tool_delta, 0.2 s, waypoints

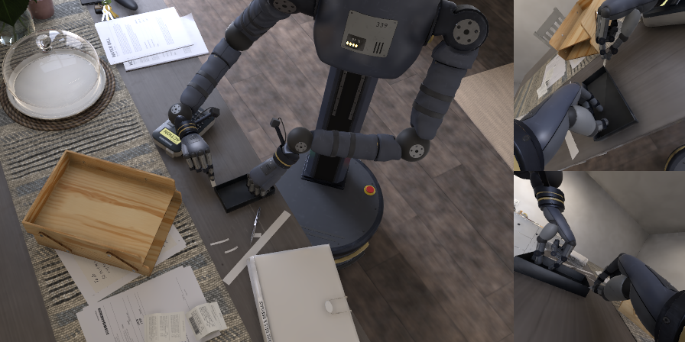R -44 1385 930, 35 65 -67, 19 -75 -63, 0, tips 15 42 125, 16 53 125, 6 45 65, -10 42 58, -22 41 53. L 98 1414 911, -1 100 0, 88 1 48, 7, tips 15 -31 125, 15 -63 126, 7 -43 74, -10 -40 66, -21 -39 59. Camera 1433, 5 82 57, 100 -7 0

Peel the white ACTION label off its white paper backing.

R499500502500500500500t500505499i501494498m500500500r500500500l500500500 L499502508499500500506t501504501i499495500m500500499r500500500l500500500
